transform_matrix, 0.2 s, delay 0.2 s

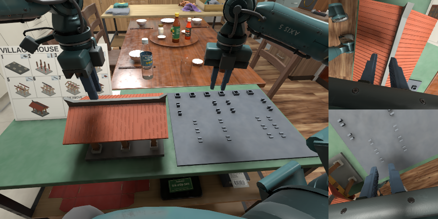R 397 -364 222, 0 0 -100, -60 -80 0, 21. L 488 -17 250, 0 0 -100, 93 -37 1, 24. Base. Head -26 43. Camera 104 -36 498, 66 -32 -68, -44 -90 0
right matrix: 0.798 -0.602 0.001 0.397 -0.602 -0.798 -0.004 -0.364 0.003 0.003 -1.000 0.222; gripper: 0.021
left matrix: 0.368 0.930 0.004 0.488 0.930 -0.368 -0.003 -0.017 -0.002 0.005 -1.000 0.250; gripper: 0.024
base: 0.000 0.000 0.000
head: -0.452 0.751

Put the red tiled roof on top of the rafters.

left matrix: 0.367 0.930 0.001 0.482 0.930 -0.367 0.000 0.052 0.001 0.001 -1.000 0.276
